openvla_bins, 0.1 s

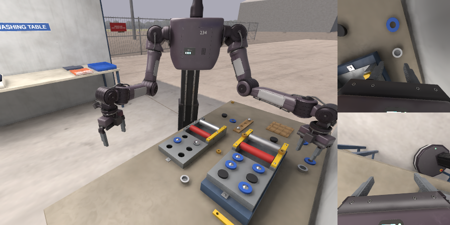R -255 113 741, 1 88 48, 41 -44 80, 110. L 633 186 718, 0 88 48, 31 46 -83, 54. Base. Camera 619, 0 -88 -48

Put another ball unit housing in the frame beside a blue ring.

128 128 128 128 128 128 255 132 139 132 127 130 129 126 128 128 128
